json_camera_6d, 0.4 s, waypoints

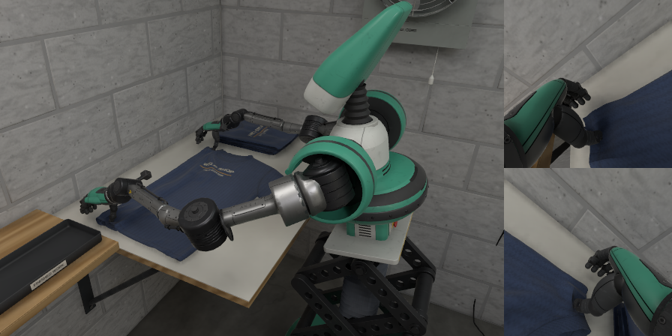R -201 -102 1748, -28 78 55, -87 -45 19, 61, tips 15 8 124, 21 85 125, 4 85 125, -13 83 122, -28 85 110. L -481 145 1277, -26 76 60, 84 48 -25, 61, tips 15 -9 124, 21 -85 125, 4 -84 126, -13 -84 122, -28 -86 110. Base. Camera 1563, 1 -88 -47
{"right": {"position": [-0.201, -0.102, 1.748], "rotation": [-0.398, 0.431, -0.810, -0.874, -0.446, 0.192], "gripper": 0.061, "thumb": [0.015, 0.008, 0.124], "index": [0.021, 0.085, 0.125], "middle": [0.004, 0.085, 0.125], "ring": [-0.013, 0.083, 0.122], "little": [-0.028, 0.085, 0.110]}, "left": {"position": [-0.481, 0.145, 1.277], "rotation": [0.476, -0.438, 0.763, 0.840, 0.484, -0.246], "gripper": 0.061, "thumb": [0.015, -0.009, 0.124], "index": [0.021, -0.085, 0.125], "middle": [0.004, -0.084, 0.126], "ring": [-0.013, -0.084, 0.122], "little": [-0.028, -0.086, 0.110]}, "base": [0.000, 0.000, 0.000]}

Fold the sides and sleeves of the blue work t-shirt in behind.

{"right": {"position": [-0.210, -0.108, 1.750], "rotation": [-0.394, 0.435, -0.810, -0.878, -0.438, 0.192], "gripper": 0.061, "thumb": [0.015, 0.009, 0.124], "index": [0.021, 0.084, 0.125], "middle": [0.004, 0.085, 0.125], "ring": [-0.013, 0.085, 0.122], "little": [-0.028, 0.087, 0.109]}, "left": {"position": [-0.489, 0.141, 1.279], "rotation": [0.476, -0.437, 0.763, 0.843, 0.475, -0.253], "gripper": 0.064, "thumb": [0.015, -0.006, 0.124], "index": [0.021, -0.085, 0.125], "middle": [0.004, -0.084, 0.126], "ring": [-0.013, -0.085, 0.121], "little": [-0.028, -0.086, 0.110]}, "base": [0.000, 0.000, 0.000]}
